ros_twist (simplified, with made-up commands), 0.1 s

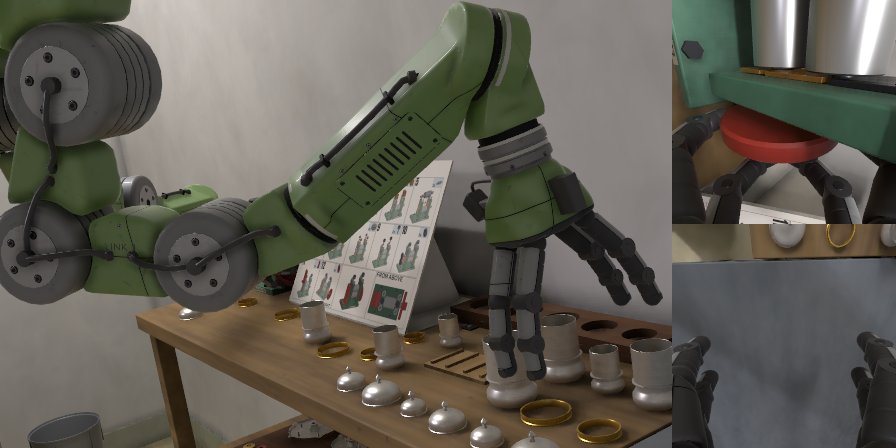R 381 -498 184, 14 -15 -98, 99 1 14, 126, tips 18 -74 147, 18 74 147, -18 74 147, -18 -74 147. L 648 596 66, 76 0 -65, 65 0 76, 90, tips 18 50 146, 18 -56 146, -18 -5 145, -18 4 145. Base. Camera -140 -1039 430, 48 86 -16, 85 -50 -17

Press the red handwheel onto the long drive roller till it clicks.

right_twist: {linear: {x: 0.001, y: 0.005, z: 0.003}, angular: {x: 0.00, y: 0.00, z: 0.00}}
right_gripper: {position: 0.126}
right_thumb: {thumb_x: 0.000, thumb_y: 0.000, thumb_z: 0.000}
right_index: {index_x: 0.000, index_y: 0.000, index_z: 0.000}
right_middle: {middle_x: 0.000, middle_y: 0.000, middle_z: 0.000}
right_ring: {ring_x: 0.000, ring_y: 0.000, ring_z: 0.000}
left_twist: {linear: {x: -0.001, y: -0.018, z: -0.003}, angular: {x: 0.00, y: 0.00, z: 0.00}}
left_gripper: {position: 0.075}
left_thumb: {thumb_x: 0.000, thumb_y: 0.000, thumb_z: 0.000}
left_index: {index_x: 0.000, index_y: 0.000, index_z: 0.000}
left_middle: {middle_x: 0.000, middle_y: 0.000, middle_z: 0.000}
left_ring: {ring_x: 0.000, ring_y: 0.000, ring_z: 0.000}
cmd_vel: {linear: {x: 0.000, y: 0.000}, angular: {z: 0.00}}
